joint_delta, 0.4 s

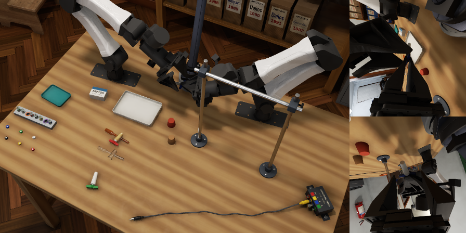R joints 77 -35 144 15 86 7, 112 -7 905, 13 82 -56, -96 25 14, 60. L joints 62 -42 163 -5 74 80, 112 8 901, 15 -90 -41, -3 41 -91, 8. Camera 995 286 2013, -54 -19 -82, -33 94 0

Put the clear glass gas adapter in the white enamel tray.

R345419453668366389491 L500500500500500500492
